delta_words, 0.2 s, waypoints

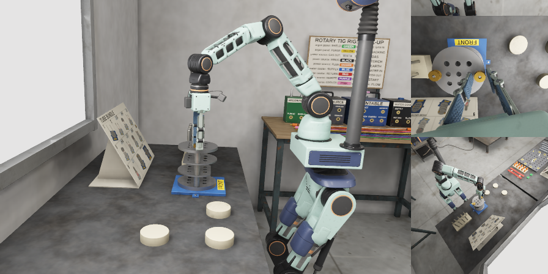R -16 318 1249, 0 100 1, 25 1 -97, 39. Base. Camera 1360, 1 23 97, 100 -4 0

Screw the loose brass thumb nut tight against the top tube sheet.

R cw 11 close 39 B500500500
